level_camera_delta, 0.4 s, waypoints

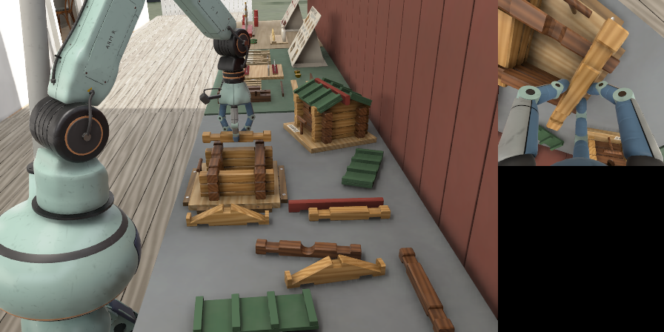R -56 475 1202, -1 100 -4, 3 4 100, 26, tips 0 -28 147, 15 9 145, -14 9 145. Base. Camera 604, -2 43 90, 100 5 0

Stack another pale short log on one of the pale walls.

R500506506501500500485t500510497i500494499m500494499 B500500500
